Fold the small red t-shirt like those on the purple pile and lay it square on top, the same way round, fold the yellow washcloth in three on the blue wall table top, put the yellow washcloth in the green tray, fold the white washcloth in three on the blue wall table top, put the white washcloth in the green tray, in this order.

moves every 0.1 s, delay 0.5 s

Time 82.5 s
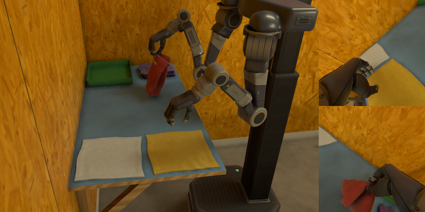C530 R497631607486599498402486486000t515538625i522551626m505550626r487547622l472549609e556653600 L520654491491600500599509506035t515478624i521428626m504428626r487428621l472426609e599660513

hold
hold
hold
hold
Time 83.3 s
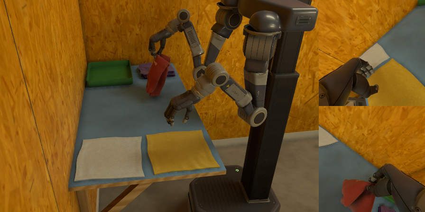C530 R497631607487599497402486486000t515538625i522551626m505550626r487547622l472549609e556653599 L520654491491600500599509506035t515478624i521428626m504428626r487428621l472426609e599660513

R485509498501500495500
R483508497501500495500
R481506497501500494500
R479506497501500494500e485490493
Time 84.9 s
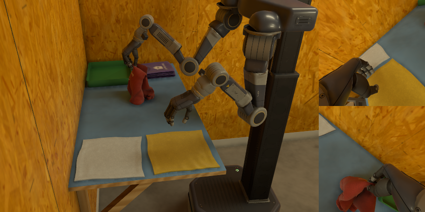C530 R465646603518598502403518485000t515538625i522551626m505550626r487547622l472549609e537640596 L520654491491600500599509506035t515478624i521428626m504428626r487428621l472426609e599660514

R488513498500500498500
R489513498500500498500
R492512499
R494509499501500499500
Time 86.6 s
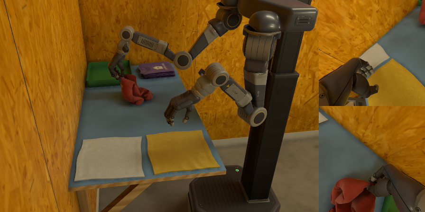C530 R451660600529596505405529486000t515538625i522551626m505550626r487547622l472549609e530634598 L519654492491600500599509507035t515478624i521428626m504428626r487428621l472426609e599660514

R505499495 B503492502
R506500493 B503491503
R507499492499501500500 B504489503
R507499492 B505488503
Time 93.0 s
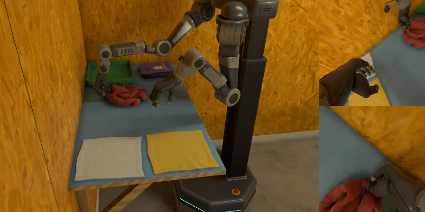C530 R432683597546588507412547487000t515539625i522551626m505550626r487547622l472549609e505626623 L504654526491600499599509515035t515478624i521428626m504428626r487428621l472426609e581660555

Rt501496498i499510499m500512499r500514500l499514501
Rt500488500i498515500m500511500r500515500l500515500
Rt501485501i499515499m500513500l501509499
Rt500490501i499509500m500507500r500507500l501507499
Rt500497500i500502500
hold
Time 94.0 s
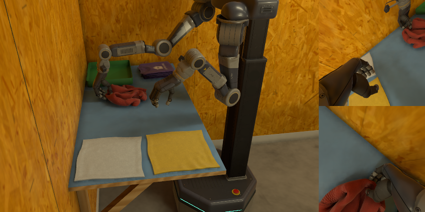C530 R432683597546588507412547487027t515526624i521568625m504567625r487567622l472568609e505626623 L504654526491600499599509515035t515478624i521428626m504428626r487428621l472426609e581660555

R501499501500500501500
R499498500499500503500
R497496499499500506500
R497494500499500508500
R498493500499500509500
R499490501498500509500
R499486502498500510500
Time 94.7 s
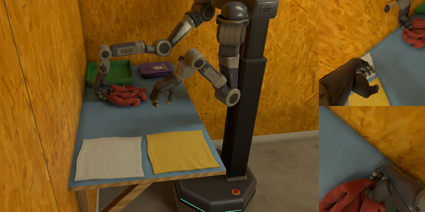C530 R432683597545589507412546487026t515527624i521567625m504567625r487567622l472569609e506627624 L504655526491600499599509515035t515478624i521428626m504428626r487428621l472426609e581660555

R500481502499500510500
R501477502499500510500
R501475503498500510500
R503476505498500509500
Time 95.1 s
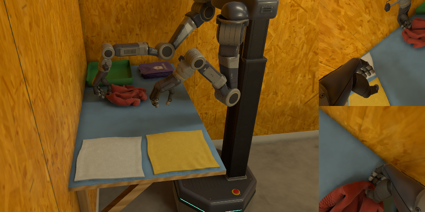C530 R430680596532595505406532486026t515527624i521567625m504567625r487567622l472569609e511633624 L504654526491600499599509515035t515478624i521428626m504428626r487428621l472426609e581660555

R506477508499500508500
R510479511499500507500
R514482515499500506500
R516484516499500505500
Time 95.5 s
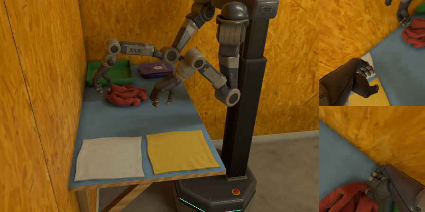C530 R429672597518598503403519486026t515527624i521567625m504567625r487567622l472569609e516639624 L504654526491600499599509515035t515478624i521428626m504428626r487428621l472426609e581660555

R515487514500500504500
R511491510500500503500
R505496505
hold
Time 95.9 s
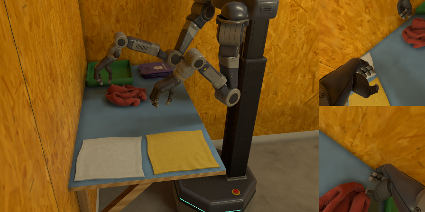C530 R431662601506600501401506486026t515527624i521567625m504567625r487567622l472569609e522644627 L504655526491600499599509515035t515478624i521428626m504428626r487428621l472426609e581660555

hold
hold
R501499502499496501500t500496500i500504500m500504500r500504499l500505500 L497499504500504501500t500504500i500497500m500497500r500496500l500496500
R502498504499492503500t500491500i500508500m500508500r500509499l500509500 L493498508500508502500
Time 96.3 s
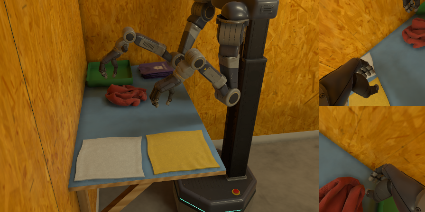C530 R436657606500600500401500486026t515527624i521567625m504567625r487567622l472569609e525647629 L504654527491600499599509515035t515478624i521428626m504428626r487428621l472426609e581660555

R502499506498491503500t500492500 L491498510501510502500t500503500
R502500506498489502500 L490499511501511502500
R502500506498488503500 L488499512501512502500
R502500506498487504500 L486498513501513503500
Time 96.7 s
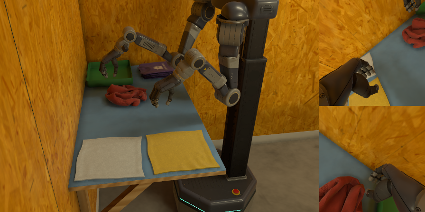C530 R436657606500600500401500483027t515526624i521568625m504568625r487568622l472570609e525647629 L503654527491600499599510512037t515479624i521427626m504427626r487427621l472425609e581660555

R502500506497486504500 L485499514501514503500
R502499507497486504500 L484499516501515504500
R503499506497485504500e500501504 L483498517501516504500
R503500506497484504500 L482499517501516503500
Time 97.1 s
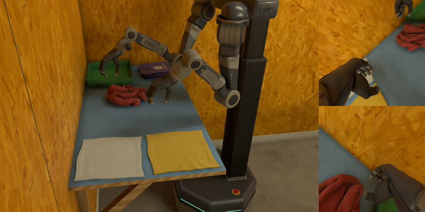C530 R437657608495600497406495467042t515518624i521575625m504575625r487576621l472578609e526649633 L498654532488599502599512496042t515482624i521425626m504425626r487424621l472422609e579661549

R502500505497484504500 L481499518501517504500
R502500505497483504500 L480499520501518504500
R502499504497483504500 L479499520501517504500
R502499504497483504500 L479500520502517504500
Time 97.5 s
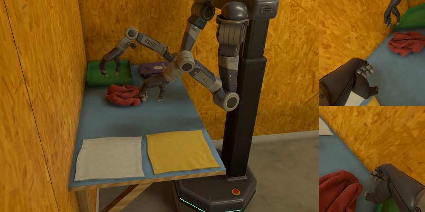C530 R437657611490599491416487447042t515518624i521575625m504575625r487576621l472578609e527651636 L490654539484599507595517473042t515482624i521425626m504425626r487424621l472422609e576660541

R502500503497482504500 L479500521502518504500
R502500502496482504500 L478499521502518504500
R501500502495483503500 L477500521504517504500
R501501501495484501500 L477501521505516503500
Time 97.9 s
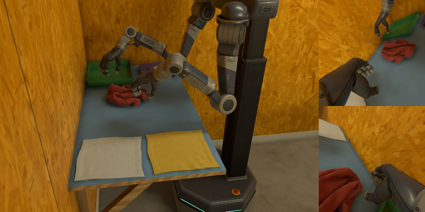C530 R438657612488598485431480430042t515518624i521575625m504575625r487576621l472578609e525650639 L482653546482598512585521452042t515482624i521425626m504425626r487424621l472422609e569658531

R502502501496484501500 L477502521505516503500e473485486
R502503500496484501500 L477503521504516503500
R502502500495484501500 L478505521504516503500
R502502499495485501500 L479505522504515503500
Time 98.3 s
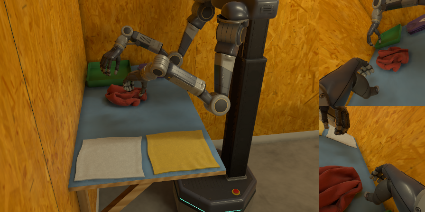C530 R438657613487596476454473416042t515518624i521575625m504575625r487576621l472578609e521648641 L472654556481596520567527431042t515482624i521425626m504425626r487424621l472422609e559653522

R502503499496486501500 L481505521504514503500
R502503499496487501500 L483506520504513503500
R502503499496488501500 L485507519503511502500
R502503498497489500500 L488509519503510502500
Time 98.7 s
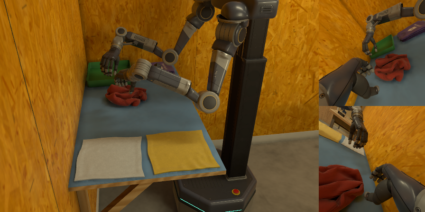C530 R439659612494594466479465409042t515518624i521575625m504575625r487576621l472578609e515644644 L460655567485594532544535417042t515482624i521425626m504425626r487424621l472422609e546646518

R502502499498490500500 L491514518502508501500
R502501499498491501500 L493517515502506501500
L496511509501503501500
hold
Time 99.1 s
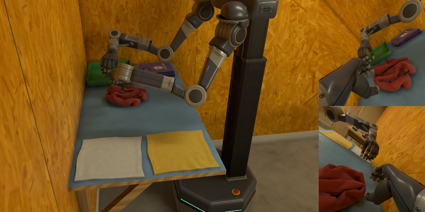C530 R439660611499591460497460409042t515518624i521575625m504575625r487576621l472578609e509640646 L452658575488591539527541413042t515482624i521425626m504425626r487424621l472422609e534640520

R502499500500500500500
hold
hold
hold
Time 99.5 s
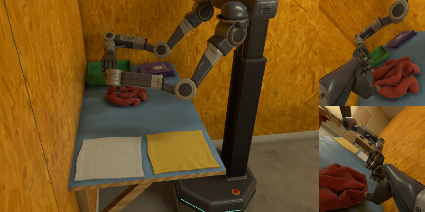C530 R439661611505590457510456411042t515518624i521575625m504575625r487576621l472578609e505636647 L448664582492590543516544412042t515482624i521425626m504425626r487424621l472422609e528637525

R501500499 L501504500
R502501498 L501508501
R502502497 L501511501
R502501498 L501513501
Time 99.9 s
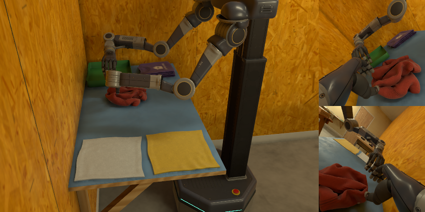C530 R440661611505590457510456411042t515518624i521575625m504575625r487576621l472578609e505636647 L448664583492590543516544412042t515482624i521425626m504425626r487424621l472422609e528638525

R502501498 L501514501
R502502497 L501514501
R502502497 L501514501
R503502497 L501513501
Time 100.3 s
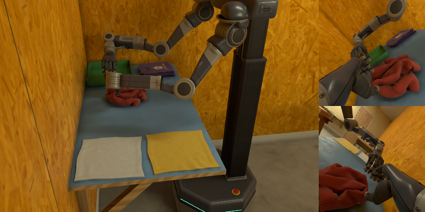C530 R440662610505590457510456411042t515518624i521575625m504575625r487576621l472578609e505636647 L448668583492590543516544412042t515482624i521425626m504425626r487424621l472422609e528638525

R503502498 L501511501
R502501498 L502509501
L502505501
hold
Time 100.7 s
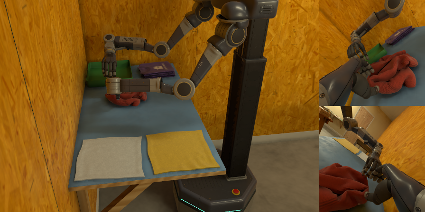C530 R440663609505590457510456411042t515518624i521575625m504575625r487576621l472578609e506636646 L448675583492590543516544412042t515482624i521425626m504425626r487424621l472422609e528639527

hold
hold
Lt500494500i500506500m500506500r500505500l500505500
hold
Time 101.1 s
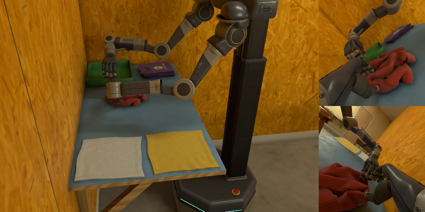C530 R440664608505590457510456411042t515518624i521575625m504575625r487576621l472578609e506637646 L448679584492590543516544412042t515482624i521425626m504425626r487424621l472422609e528640528

Lt500495500i500506500m500506500r500505500l500505500
Lt500496500i500506500m500506500r500505500l500505500
Lt500496500i500506500m500506500r500505500l500505500
Lt500496500i500507500m500506500r500505500l500505500
Lt500496500i500507500m500506500r500505500l500505500
Lt500496500i500507500m500506500r500505500l501505500
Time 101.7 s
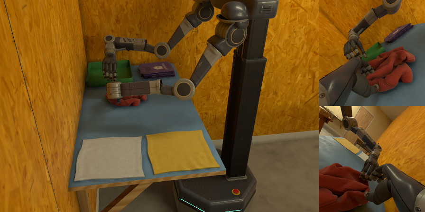C530 R440664608505590457510456411042t515518624i521575625m504575625r487576621l472578609e506637646 L448679584492590543517544412029t515476624i521432626m504432626r487429621l472428609e528640528

Lt500495500i500507500m500506500r500505500l501506500
Lt500495500i500507499m500506499r500505500l500505500
Lt500495500i500508499m500506499r500505500l500505500
Lt500495500i500507499m500506500r500505500l500505500
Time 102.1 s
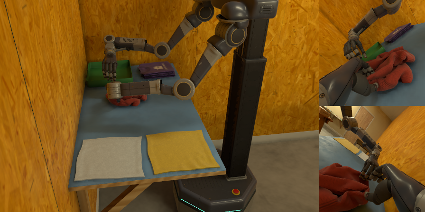C530 R440664608505590457510456411042t515518624i521575625m504575625r487576621l472578609e506637646 L448679584492590543516544412018t515472624i521439626m504438626r487435621l472434609e528640528

Lt500494500i500506499m500506500r500505500l500505500
Lt500492499i500505498m500507499r500505500l500505500
Lt500489497i499506498m501504498r500508500l500507500
Lt502475491i498513495m501508496
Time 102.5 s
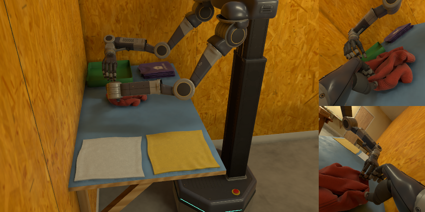C530 R440664608505590457510456411042t515518624i521575625m504575625r487576621l472578609e506637646 L448679584492590543516544412006t515467625i521447626m504446626r487442622l472441609e528640528

Lt504463484i497518491m501511494
Lt504462482i497521490m501512493
hold
hold
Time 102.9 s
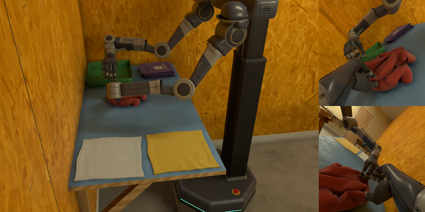C530 R440664608505590457510456411042t515518624i521575625m504575625r487576621l472578609e506637646 L448679584492590543517544412004t515468626i521450626m504448627r487450622l472449610e528640528

R501501498
R502503496 Lm503512494
R503504494
R502506493
R502508494
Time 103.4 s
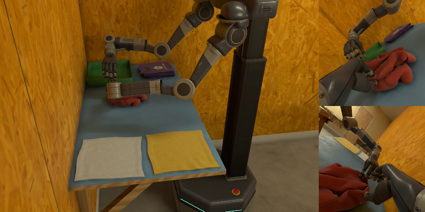C530 R440664608505590457510456411042t515518624i521575625m504575625r487576621l472578609e506637646 L448679584492590543516544412002t515466625i522449626m502449626r487452622l472451609e528640528

R502509497
R501510500
R501511501
R501511500
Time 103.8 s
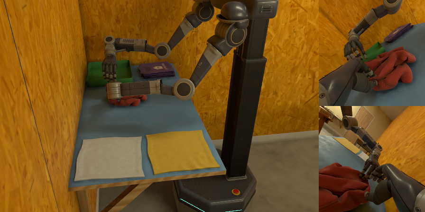C530 R441665606505590457510456411042t515518624i521575625m504575625r487576621l472578609e507638645 L448679584492590543516544412002t516466625i522449626m503448627r487452622l472451609e528640528

R501511500
R501509500
R501508500
R502506500
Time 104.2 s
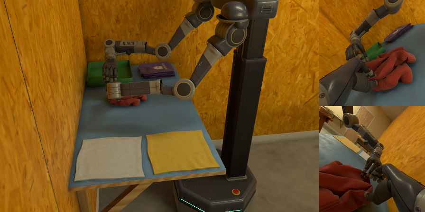C530 R441670605505590457510456411042t515518624i521575625m504575625r487576621l472578609e507638645 L448679583492590543517544412002t516466625i522449626m503448627r487452622l472451609e528640528

hold
hold
hold
hold
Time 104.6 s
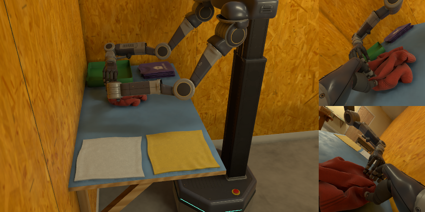C530 R441675605505590456510456411042t515518624i521575625m504575625r487576621l472578609e507638646 L448679584492590543517544412002t516466625i522449626m503448627r487452622l472451609e528640528

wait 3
Rt500506500i500495500m500495500r500496500l500494500
hold
Rt500506500i500495500m500495500r500496500l500494500
Rt500505500i500495500m500495500r500496500l501495500
Rt500504500i500495500r500496500l501495500
Rt500504500i500495500m500495500r500496500l500495500
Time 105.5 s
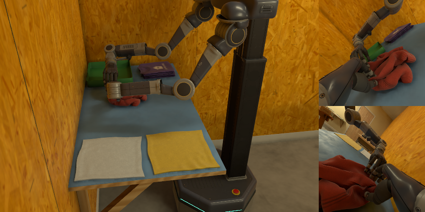C530 R441676605505590457510456411042t515518624i521575625m504575625r487576621l472578609e507638646 L448679584492590543517544412002t516466625i522449626m503448627r487452622l472451609e528640528

Rt500504500i500494500m500495500r500496500l500495500
Rt500505500i500494500m500495500r500496500l500495500
Rt500504500i500494500m500495500r500496500l500495500
Rt500505500i500494500m500495500r500496500l500495500
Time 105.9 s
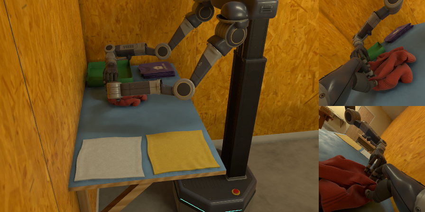C530 R441676605505590457510456411026t515527624i521567626m504567625r487570621l473569609e507638646 L448679584492590543517544412002t516466625i522449626m503448627r487452622l472451609e528640528

Rt500505500i500494500m500495500r500496500l500495500
Rt500505500i500494500m500495500r500496500l500495500
Rt500506499i500493499m500495500r500496500l500495500
Rt500507499i500492498m500494499r500496500l500495500
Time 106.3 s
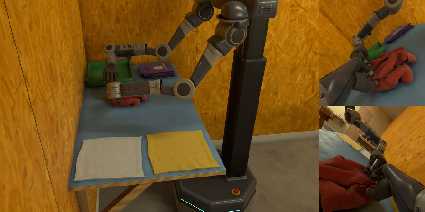C530 R441676605505590457510456411015t515531625i521561626m504562625r487565621l472563609e507638646 L448679584492590543517544412002t516466625i522449626m503448627r487452622l472451609e528640528

Rt500503499i500492498m500494499r500496500l500495500
Ri500497499m500493499r500496500l500495500
Rm500493499r500496500
Rt500507498i499496499m500498499r500493500
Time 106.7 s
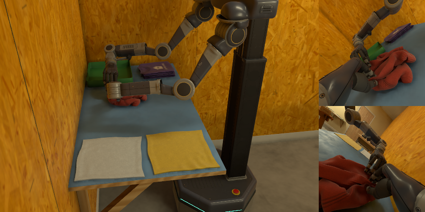C530 R441676605505590457510456411007t515534625i521554626m504556626r487560621l472556609e507638646 L448679584492590543517544412002t516466625i522449626m503448627r487452622l472451609e528640528

Rt501521494i499491497m501496497r500492500
Rt503533488i498485493m501493495
Rt504539482i497480490m501490494
hold
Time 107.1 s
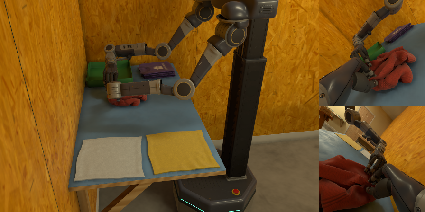C530 R441676605505590457510456411006t515531626i522551626m504552626r487555621l472550609e507638646 L448679584492590543517544412002t516466625i522449626m503448627r487452622l472451609e528640528

Rt503537483
Ri496479490
hold
hold
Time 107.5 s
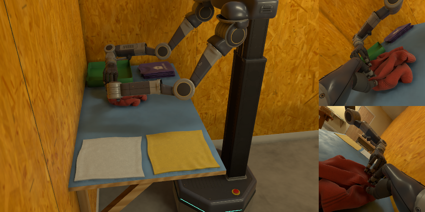C530 R441676605505590457510456411004t516533625i523552626m504552626r487548622l472549609e507638646 L448679584492590543517544412002t516466625i522449626m503448627r487452622l472451609e528640528

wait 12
R502498504499500500500 L501498496
R503497508 L501495492501500500500
R504496510499500500500 L502493490
R504495510498500500500 L503493490502500500500
R504493510 L503492490e500497492
R504492508498500500500 L503490491501500501500
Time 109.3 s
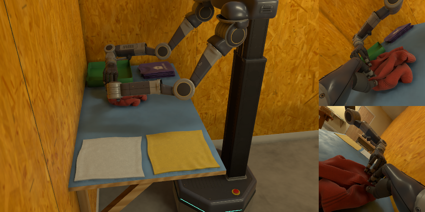C530 R441676605505590456510456411003t516534625i522552626m504552626r487548622l472549609e507638646 L448678583492590543516544412002t516466625i522449626m503448627r487452622l472451609e529640528

R505491506 L504488493501501501500
R506490504499500499500 L505488494502501500500
R506489503499500499500 L504486495
R506488502 L505486496501500500500
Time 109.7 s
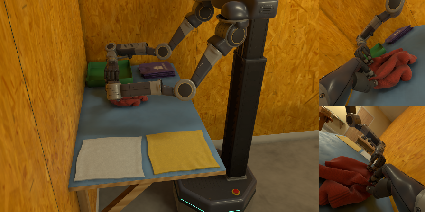C530 R442674610505589454510454412003t516534625i522552626m504552626r487548622l472549609e508639648 L448676579492589545517546413002t516466625i522449626m503448627r487452622l472451609e529639525

R505486501499500500500 L505485497
R504485501 L504485497501499500500
R504486501499500500500 L504486498
R504487500 L505487499501500500500
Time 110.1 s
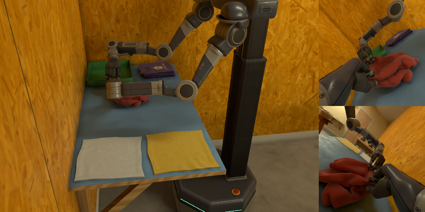C530 R444670612506588452510452413003t516534625i522552626m504553626r487548622l472549609e510641648 L450670576491588547516548414002t516466625i522449626m503448627r487451622l472451609e531639523

R503488499499500500500 L505488500
R502490499 L504489501
R502494500
R502497500
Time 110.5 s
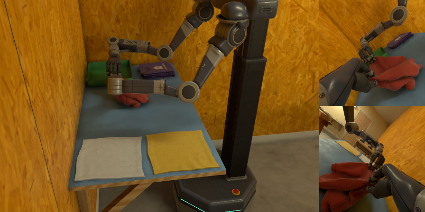C530 R446664612506587451510451414003t516534625i522552626m504553626r487549622l472549609e510641647 L451664575491587548516549414002t516466625i522449626m503448627r487451622l472451609e532640522

L501499500
hold
hold
hold
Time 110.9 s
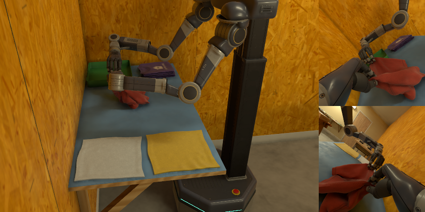C530 R447660611506587450510450414003t516534625i522552626m504553626r487548622l472549609e510641646 L452660575491587549516550415002t516466625i522449626m503448627r487451622l472451609e533640521

L501499500
hold
L501498500500500501500
R503495500499500502500 L503495499500500503500
R505491500499500505500 L505492498500500505500
R506489500498500507500 L506489497500500507500
R507487501498500508500 L507487497500500508500
R508485501498500508500 L509485497500500508500
R510484500497500509500 L510484497500500509500
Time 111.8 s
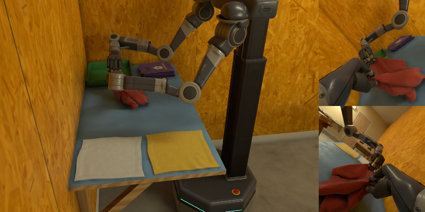C530 R447660611506587450510450414003t516534625i522552626m504553626r487548622l472549609e511642646 L452660575490587549515550415002t516466625i522449626m503448627r487451622l472451609e533640521

R511483500497500510500 L510483497499500510500
R511483501497500510500e509507503 L511482497499500511500e511504496
R511481501497500510500e509508508 L512482497500500511500
R512481501497500510500e509507509 L512481497500501511500
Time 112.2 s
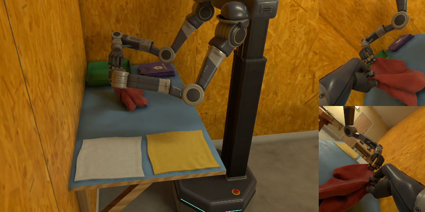C530 R449654611495585448517449416003t516534625i522552626m504553626r487549622l472549609e514644645 L455654574479585549509551415002t516466625i522449626m503448627r487451622l472451609e538643520

R513481500497499510500e509506505 L513480497500501510500
R513480501497499510500e508505502 L513480498500501510500
R513481501496499510500e508505504 L514482498500501510500
R513482501496499509500e508505507 L514482498501501510500
